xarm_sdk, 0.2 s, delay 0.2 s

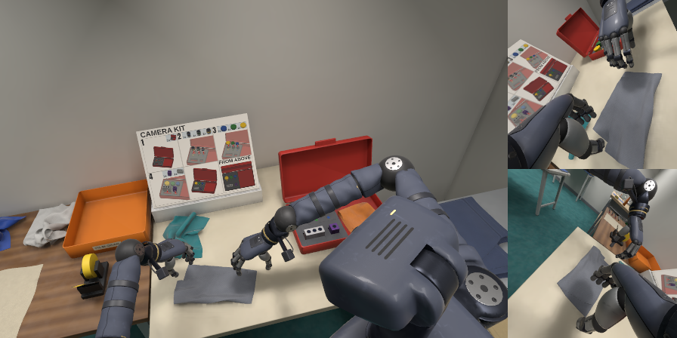R 474 81 88, 1 3 -100, 26 96 3, 75, tips 15 2 125, 21 92 125, 4 92 125, -13 92 122, -28 94 107. L 574 282 94, 1 -5 -100, -46 89 -5, 41, tips 15 -19 125, 21 -75 126, 4 -75 125, -13 -75 122, -28 -77 109. Base. Camera -77 249 977, 72 -26 -64, -39 -92 -7
right.set_servo_cartesian([474.0, 80.8, 88.3, 178.3, -0.1, 164.8])
right.set_gripper_position(660)
right.move_thumb(15.1, 2.0, 124.5)
right.move_index(21.2, 91.5, 125.5)
right.move_middle(3.9, 91.6, 125.5)
right.move_ring(-13.0, 91.9, 122.0)
right.move_little(-27.9, 94.0, 107.5)
left.set_servo_cartesian([574.2, 281.8, 93.7, -177.0, -0.6, -152.6])
left.set_gripper_position(361)
left.move_thumb(15.1, -18.9, 124.8)
left.move_index(21.0, -74.6, 125.7)
left.move_middle(3.8, -74.7, 125.3)
left.move_ring(-12.6, -75.3, 121.7)
left.move_little(-27.7, -77.1, 109.4)
base.move(0.0, 0.0, 0.0)

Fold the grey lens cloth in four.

right.set_servo_cartesian([474.1, 80.7, 88.2, 178.3, -0.1, 164.8])
right.set_gripper_position(662)
right.move_thumb(15.5, 2.3, 124.5)
right.move_index(21.2, 92.2, 125.5)
right.move_middle(3.9, 92.3, 125.5)
right.move_ring(-12.9, 92.2, 122.0)
right.move_little(-27.9, 94.2, 107.5)
left.set_servo_cartesian([573.6, 284.3, 78.2, -176.5, -0.5, -167.9])
left.set_gripper_position(349)
left.move_thumb(14.9, -18.5, 124.8)
left.move_index(21.0, -73.6, 125.7)
left.move_middle(3.8, -74.1, 125.3)
left.move_ring(-12.6, -75.1, 121.7)
left.move_little(-27.6, -76.9, 109.4)
base.move(-0.1, 0.0, 0.0)
